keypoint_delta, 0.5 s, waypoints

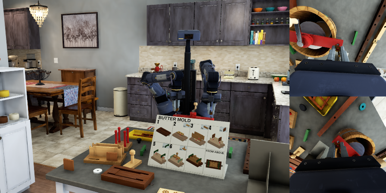R 207 409 1735, 1 100 1, 91 -1 42, 16. L 417 409 1641, 0 100 0, 95 0 -32, 16. Base. Camera 669, 0 18 98, 100 0 0

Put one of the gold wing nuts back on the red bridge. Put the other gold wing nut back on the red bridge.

R500506501515499506486499492 L500506501486500504515501494 B500500500
